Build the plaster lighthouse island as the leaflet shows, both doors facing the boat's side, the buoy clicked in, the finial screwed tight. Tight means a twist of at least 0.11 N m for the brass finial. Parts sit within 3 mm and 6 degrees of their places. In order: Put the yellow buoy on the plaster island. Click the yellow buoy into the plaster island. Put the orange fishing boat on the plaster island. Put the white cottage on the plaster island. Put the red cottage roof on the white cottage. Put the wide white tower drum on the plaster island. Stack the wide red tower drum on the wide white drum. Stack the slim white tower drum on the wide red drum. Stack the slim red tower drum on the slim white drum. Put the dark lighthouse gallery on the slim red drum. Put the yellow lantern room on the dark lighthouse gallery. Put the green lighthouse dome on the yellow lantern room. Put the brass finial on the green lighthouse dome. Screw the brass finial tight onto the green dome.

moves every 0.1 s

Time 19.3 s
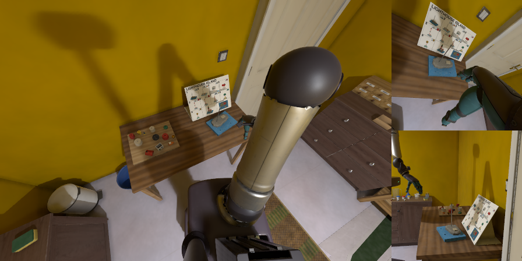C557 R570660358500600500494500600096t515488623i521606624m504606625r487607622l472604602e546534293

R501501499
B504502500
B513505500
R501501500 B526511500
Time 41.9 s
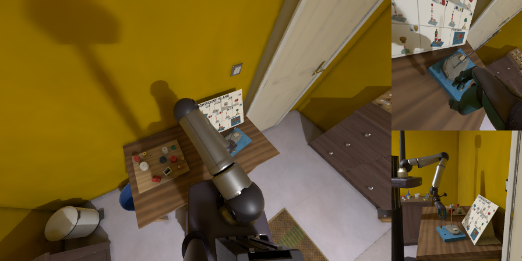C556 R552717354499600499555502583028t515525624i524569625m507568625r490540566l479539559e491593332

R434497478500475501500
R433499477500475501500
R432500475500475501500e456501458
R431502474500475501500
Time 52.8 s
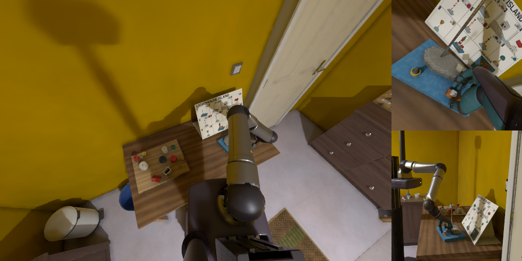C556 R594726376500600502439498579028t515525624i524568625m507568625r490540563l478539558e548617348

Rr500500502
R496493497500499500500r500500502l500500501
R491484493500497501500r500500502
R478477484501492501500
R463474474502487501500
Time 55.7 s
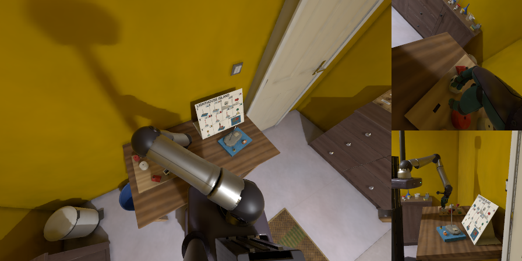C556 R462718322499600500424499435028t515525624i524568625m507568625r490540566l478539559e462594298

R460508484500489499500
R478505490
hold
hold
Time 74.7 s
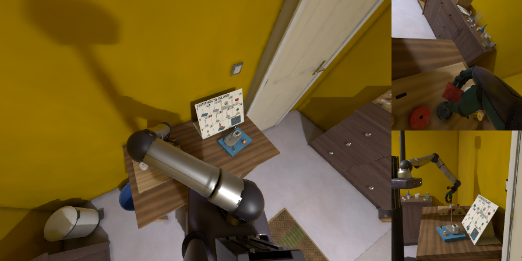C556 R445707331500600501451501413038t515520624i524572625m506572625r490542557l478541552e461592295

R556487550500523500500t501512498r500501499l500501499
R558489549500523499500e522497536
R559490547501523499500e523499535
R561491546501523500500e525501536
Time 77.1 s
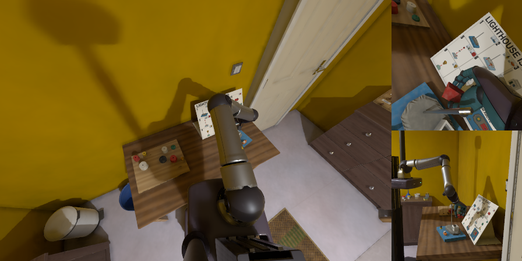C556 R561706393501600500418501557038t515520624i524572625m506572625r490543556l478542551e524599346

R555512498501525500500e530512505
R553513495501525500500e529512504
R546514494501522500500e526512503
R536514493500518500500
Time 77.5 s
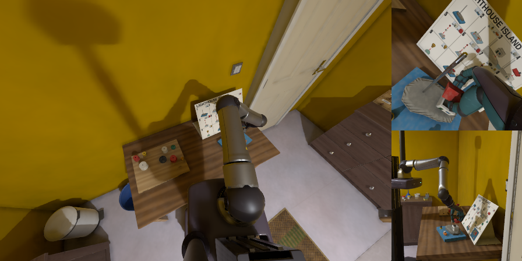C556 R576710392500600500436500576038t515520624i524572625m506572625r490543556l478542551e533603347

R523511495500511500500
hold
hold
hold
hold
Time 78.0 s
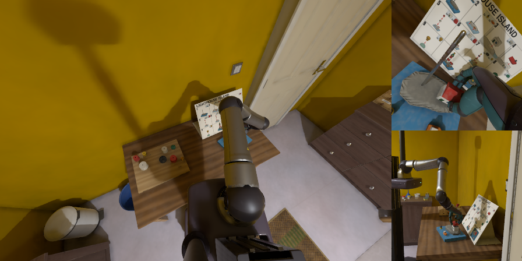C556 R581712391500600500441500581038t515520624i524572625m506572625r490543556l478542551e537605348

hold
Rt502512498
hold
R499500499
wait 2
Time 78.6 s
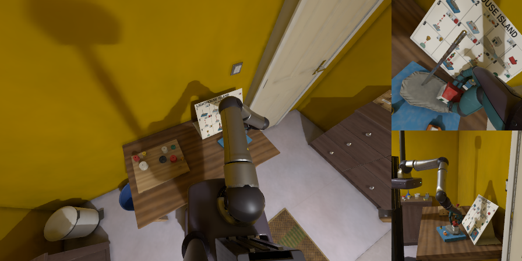C556 R580713391500600500441500581038t516520624i524572625m506572625r490543556l478542551e537605348

R499500499
R499502499500499501500
R498504499500498501500
R499506499
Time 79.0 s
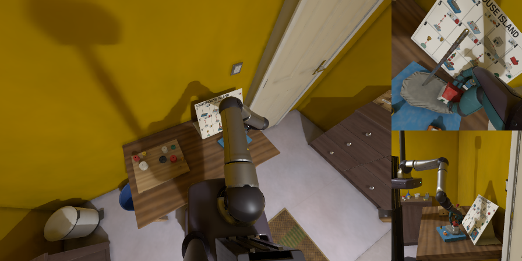C556 R580713391499600500440500580038t516520624i524572625m506572625r490543556l478542551e537605348

R500507499
R500507499
R500507499
hold
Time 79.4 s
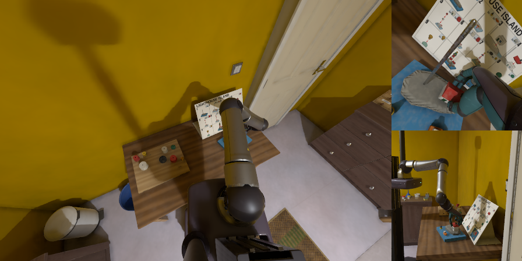C556 R580716391499600500440500580038t516520624i524572625m506572625r490543556l478542551e538607348

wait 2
Rt500508499i500496499m500496499
Rt500502500i500499500m500499500
Rt500499500i500501500m500501500
Rt500497500i500504500m500504500
Rt500495500i500506500m500507500
Rt500485500i500515500m500515500r500498503l500499501
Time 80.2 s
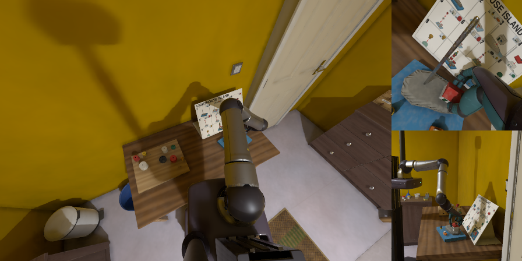C556 R580716391499600500440500580045t515516624i524576625m506576625r490543556l478542551e538607348

Rt500489500r500498506l501498505
Ri500508500r500499505l500499504
Rr500500503l500499503
Rr500500502l501498503
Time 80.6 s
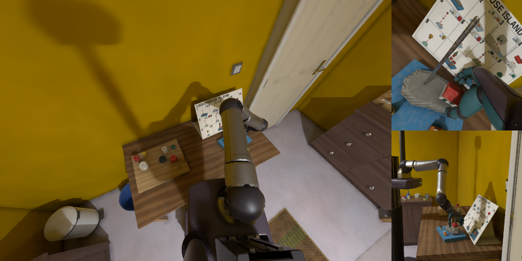C556 R580716391499600500440500580069t515505624i524589626m506589625r490541562l478540556e538607348

Rr500500502l501499503
Rr500500502
R500496500r500500502
R500485502500502500500r500500502l500500501
R499472505499505499500l500500501
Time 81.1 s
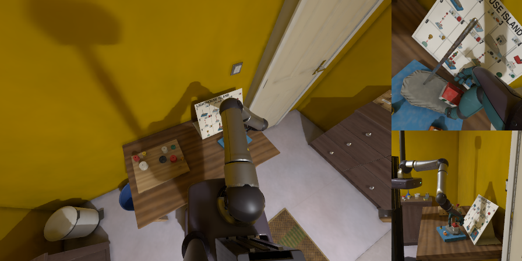C556 R580715391499600500440500580069t515505624i524589626m506589625r490541565l479539558e538607348

R494459514498510497500r500500501
R485455520497515496500
R469462520496519496500
R454474514495522496500e440473486
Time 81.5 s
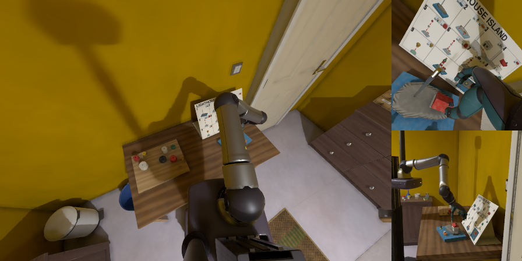C556 R576703397502600497451504587069t515505624i524589626m506589625r490541566l478539559e529597346

R440486503495524498500e434477482
R433494493496525499500e432479477
R429500484497525501500e436479473
R428504479497525502500e440480470
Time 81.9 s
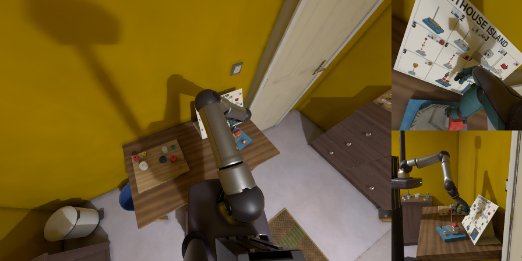C556 R560700397502600492473508596069t515505624i524589626m506589625r490541566l478539559e509589339

R428505475498524503500e445482468
R429507473499523504500e449483466
R430507471499523504500e452485464
R430508470499523504500e455487462
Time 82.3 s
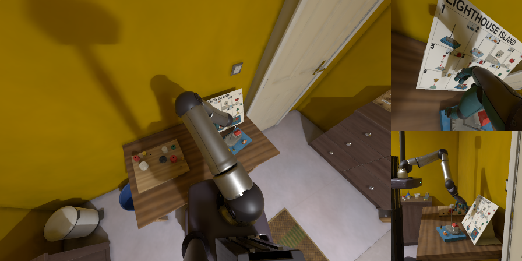C556 R534702388496599490501510600069t515505624i524589626m506589625r490541566l478539559e492584329

R431508469500522505500e456489460
R431508468501522505500e458492458
R432508467501522505500e458496455
R431509466501522504500e460497453
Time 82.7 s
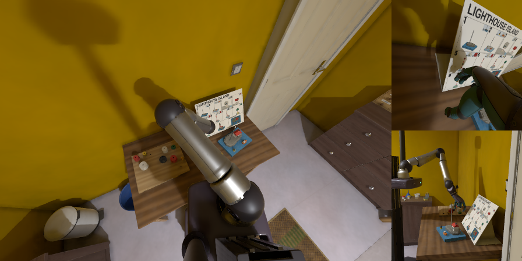C556 R515704380489599492522510597069t515505624i524589626m506589625r490541566l478539559e479581316

R432509466502522504500
R432509465503521504500
R432509465503521505500
R432509465503521505500
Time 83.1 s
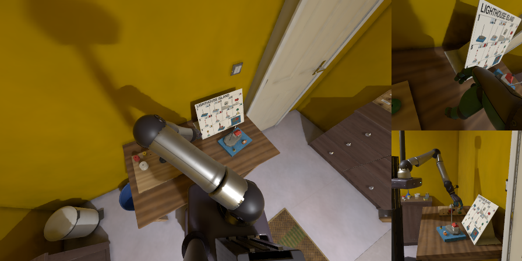C556 R490708369483598499547509588069t515505624i524589626m506589625r490541566l478539559e467582300

R432508464504522504500
R432508464504522504500
R432508463505522503500e478516446
R432509463505521503500
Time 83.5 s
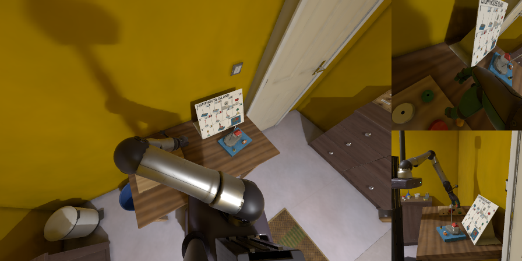C556 R469710359479598508566508575069t515505624i524589626m506589625r490541566l478539559e458585282

R431508463506521503500
R432508462507521503500
R431508462507521503500
R432509461507521502500
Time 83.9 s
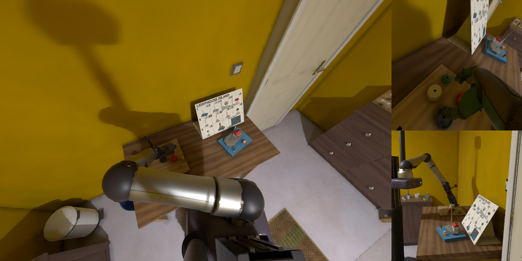C556 R447713348479596520581506558069t515505624i524589626m506589625r490541566l478539559e454593268

R432509462507521501500
R432509462508521501500
R432510462508521500500
R434511462508519500500
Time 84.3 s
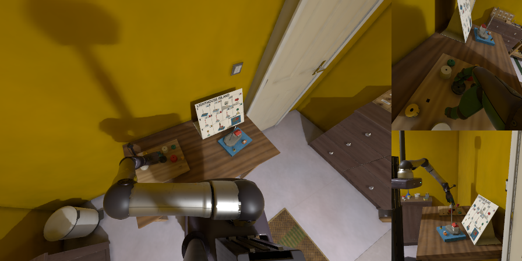C556 R426716337484593532592502538069t515505624i524589626m506589625r490541566l478539559e451606260

R443511467506516500500
R455510474504511500500
R473507484
R487504493501503500500
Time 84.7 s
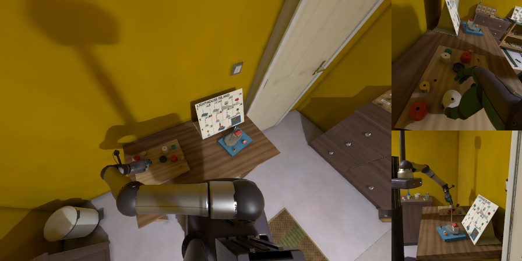C556 R410719328490591539597500524069t515505624i524589626m506589625r490541566l478539559e451622263

hold
hold
R501499500
hold
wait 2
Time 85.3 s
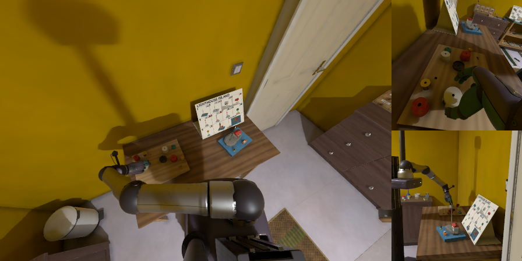C556 R409720327491591540597500523069t515505624i524589626m506589625r490541566l478539559e452624264

R502499500
hold
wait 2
R502506500500496500500
R503513500500493500500
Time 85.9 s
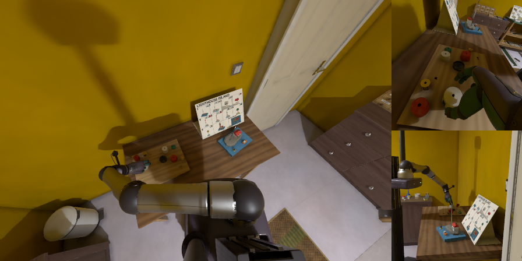C556 R409720327490591540597500524069t515505624i524589626m506589625r490541566l478539559e452624264

R503519500
R502520499
R501515499500498500500
hold
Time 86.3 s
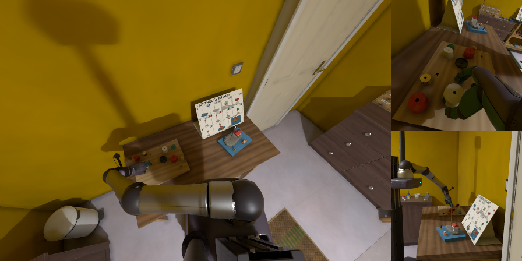C556 R409726327488591539596500529069t515505624i524589626m506589625r490541566l478539559e452628263

hold
hold
hold
Rt500505500i500496500m500495500
hold
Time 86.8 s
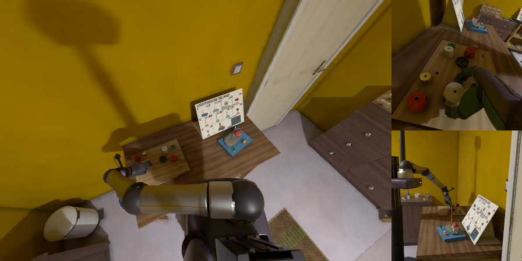C556 R409727327488591539596500529064t515507624i524586626m506586625r490541566l478539559e452628264

Rt500505500i500496500m500495500
Rt500505500i500496500m500495500
Ri500496500m500495500
Rt499504500i500495500m500495500
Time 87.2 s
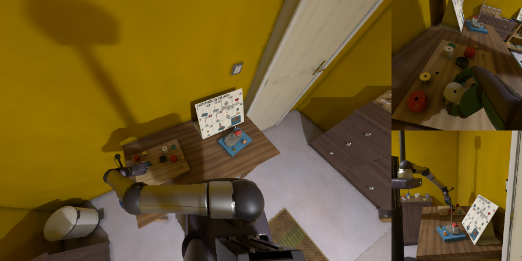C556 R409727327488591539596500529053t516513624i524581626m506580626r490541566l478539559e452628264

Rt499504500i500495500m500495500
Rt500504500i500495500m500500499
Rt500499500i500495500
Rt500503500i500498500m500497500
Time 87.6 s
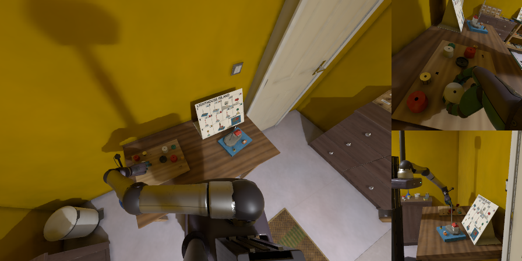C556 R409727327488591539596500529050t515513625i524578626m506580625r490541566l478539559e452628264

Rt501511499i499495499m500493499r500500498l501501499
Rt501519497i499492498m500490498r500500497l501500497
R503493500t501520497i499491499l501500497
R507481502500501500500t501520497i499490499m500490498r500500497l501500497
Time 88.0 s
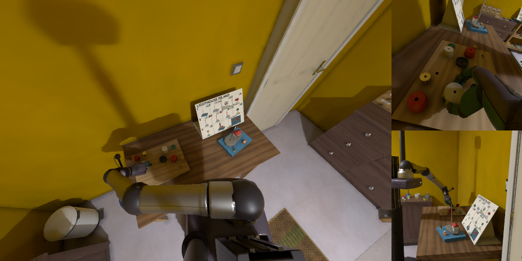C556 R409726327488591539596500529047t515515624i524577625m506577625r490540563l479539556e452628263

R517468505500504500500r500500497
R531458510500507500500i499490498l500500498
R545455514500511500500r500500497l500500498
R556456517500513499500
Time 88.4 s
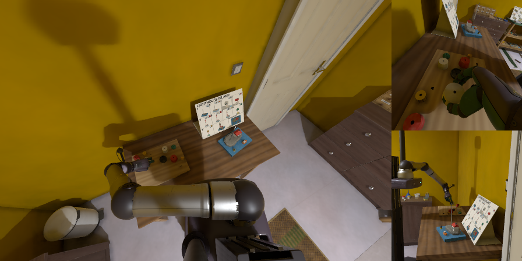C556 R419714331491591540598500522047t515515625i524576625m506577625r490540559l479539554e451615260

R561459519500514499500r500501497l500501498
R564462520499515499500
R565465520499515499500
R567467521499515499500t502520497r499501499l500501499
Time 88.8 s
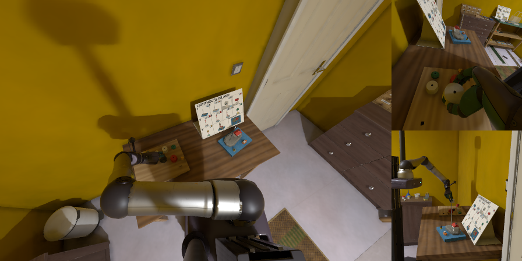C556 R436704337497592540600500508047t514515625i524576625m506577625r490541557l479540552e452599261

R567468521500515499500
R568469521500515499500
R568470521500515499500r500501499l500501499
R569471520500515499500e511470522
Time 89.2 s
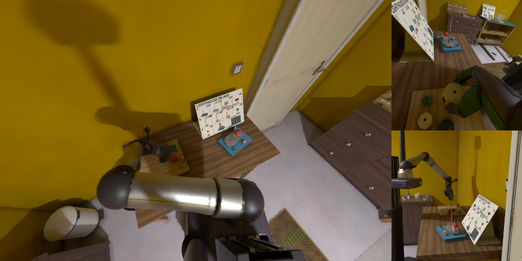C556 R459693345505592539600499490047t515515625i524576625m506577625r490542556l478542551e455588265

R569471521500515500500e512471524
R569472520500514500500
R569473520500514500500
R569474520500514499500
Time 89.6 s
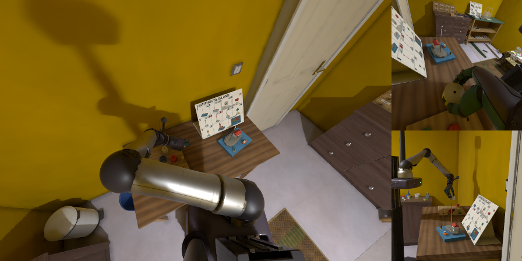C556 R478686351510592538597499477047t515515625i524576625m506577625r490543556l478542551e459579272

R570476520500514499500
R571477521500513500500
R571478520500513500500
R572479520500512500500
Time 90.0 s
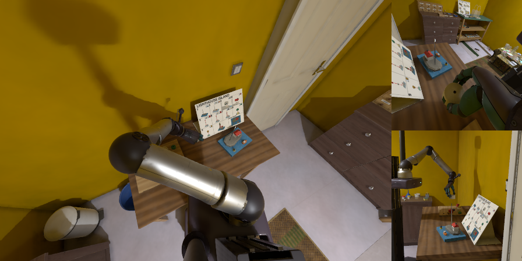C556 R500679357516592536593499463047t515515625i524576625m506577625r490543556l478542551e463574281

R572481520500512500500
R572482521501512500500t503520497i499491499
R572484521501512500500
R572485521501512500500
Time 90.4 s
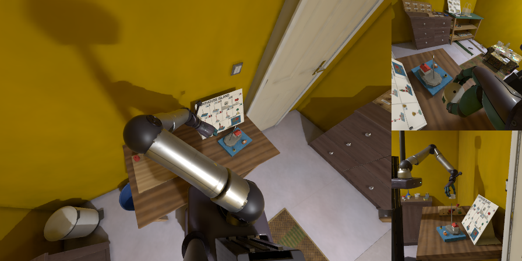C556 R522673364520592534587499451047t516515625i524577626m506577625r490543556l478542551e469571293

R573487521501512500500e526499543
R573489521501511500500e529501545
R574492521501511500500e531504546
R574495521501511499500e533507546
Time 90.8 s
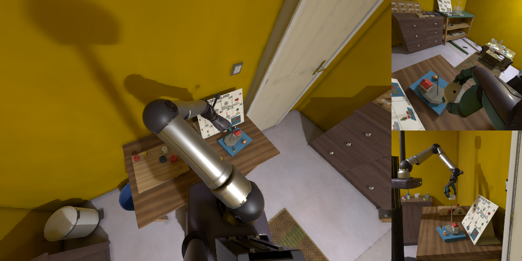C556 R547670372524592531580499440047t516515625i524577626m506577625r490543556l478542551e477571306

R568498520501510499500e532511544
R558503517501509500500
R542504512501506500500
R525503506501504500500
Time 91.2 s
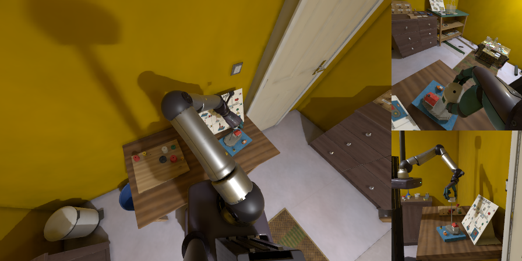C556 R563670378527592529574500433047t516515625i524577626m506577625r490543556l478542551e486574319

hold
hold
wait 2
Rt501520496
hold
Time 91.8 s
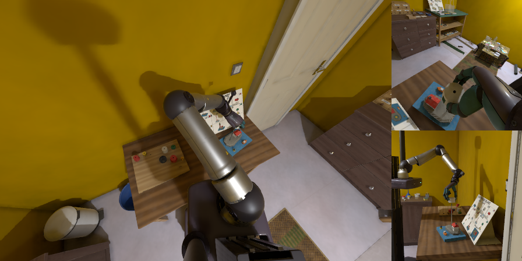C556 R566671378528591530573500432047t516515625i524577626m506577625r490543556l478542551e488575321

R501500499
hold
hold
R502500498500492500500
R502500498500484500500
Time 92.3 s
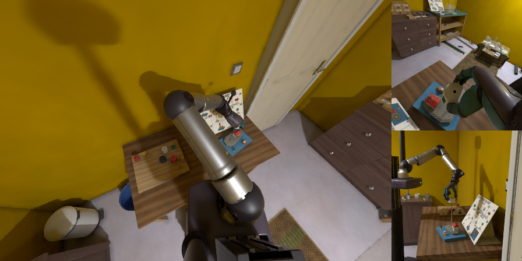C556 R566671378528591530574500433047t516515624i524577626m506577625r490543556l478542551e487575321

R502499497500477500500
R502499498500475500500
R502499498500474500500
R502499499500474500500
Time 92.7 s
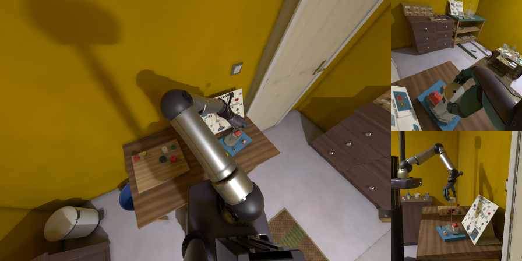C556 R566671379519591536588500453047t516515624i524577626m506577625r490543556l478542551e487571317

R502500498500474500500
R502499498500474500500
R503499498500474500500t500519496
R503499499500474500500
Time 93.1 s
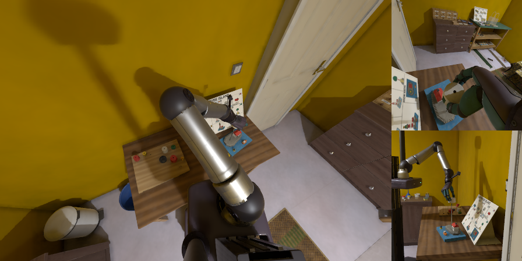C556 R566671379508592539598500480047t515515624i524577626m506577625r490543556l478542551e488566314

R503500499500474500500
R502500499500474500500
R502499498500474500500
R502499498500474500500
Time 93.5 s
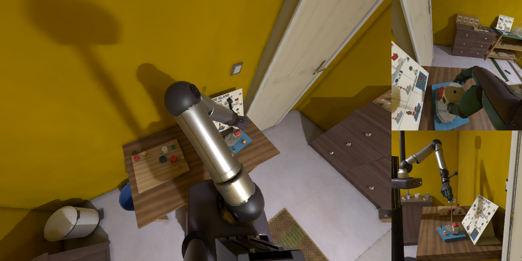C556 R566671379497592540600499509047t514515624i524577626m506577625r490543556l478542551e492562315

R502499499500474500500
R503499499500474500500
R503499500500474500500e528490509
R503499500500474501500
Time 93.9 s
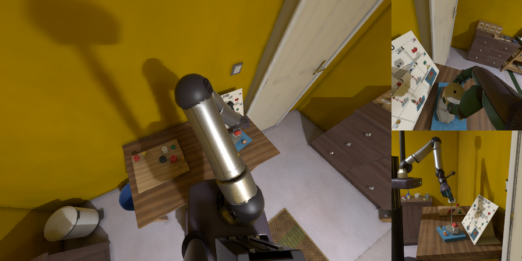C556 R566671379486592537593499536047t514515624i524577626m506577625r490543556l478542551e500558317

R503499500500474501500t502520497m499490497
R502499499501474501500e531495511
R502500499501474500500
R502500499500474500500
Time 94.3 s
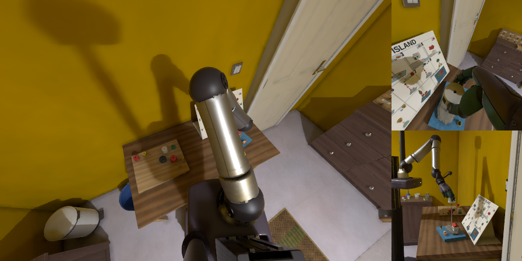C556 R566671379477592533581500558047t514515624i524577626m506577625r490543556l478542551e509556320

R502500500500474500500
R502499501500473500500
R502499500500474500500e528503511
R502499500500474500500
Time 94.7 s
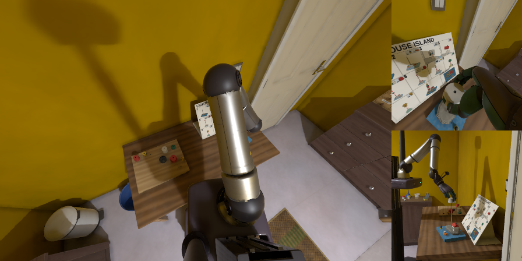C556 R566671379469592524559499581047t514515624i524577626m506577625r490543556l478542551e519556323

R502499500500474500500
R502499500500474501500
R501499500500474501500
R501500500500474501500e520511512
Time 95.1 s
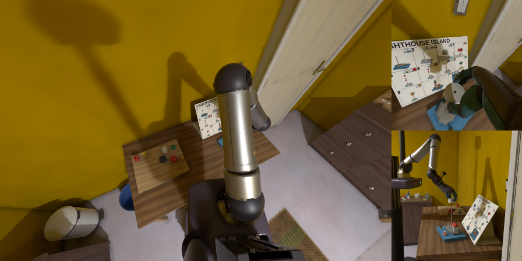C556 R566671379463592514534499594047t514515624i524577626m506577625r490543556l478542551e526558327

R501500501500474500500
R501499501500474500500
R501499501500474500500
R501499500500474500500
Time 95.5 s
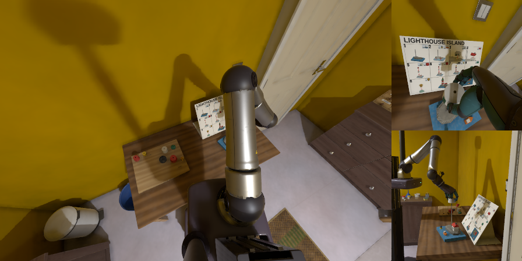C556 R566671379461592503506500600047t514515624i524577626m506577625r490543556l478542551e532561330

R501499500501474500500
R500500500500474500500
R500499501500474500500
R500499501500474500500
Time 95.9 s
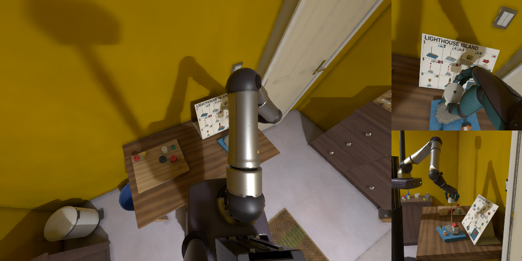C556 R566671379462592492477500597047t514515624i524577626m506577625r490543556l478542551e536565333

R500499501500474500500
R500499500500474500500
R500500500500474500500
R500499500500474501500
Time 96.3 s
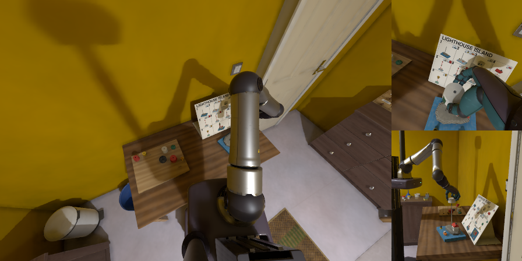C556 R566671379466592481451500587047t514515624i524577626m506577625r490543556l478542551e540570336

R499500501500474501500
R499499501500474500500
R499500500501474500500
R499499500501474500500
